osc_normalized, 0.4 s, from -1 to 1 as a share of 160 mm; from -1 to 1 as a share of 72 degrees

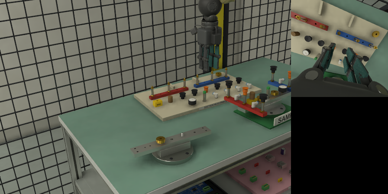R 821 -256 123, 1 0 -100, -45 -89 -1, 36. Base. Camera 298 936 570, 53 -75 -41, -83 -55 -7

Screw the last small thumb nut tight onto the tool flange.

[0.078, -0.583, -0.058, 0.000, 0.001, 0.049, 0.36, 0.000, 0.000, 0.000]
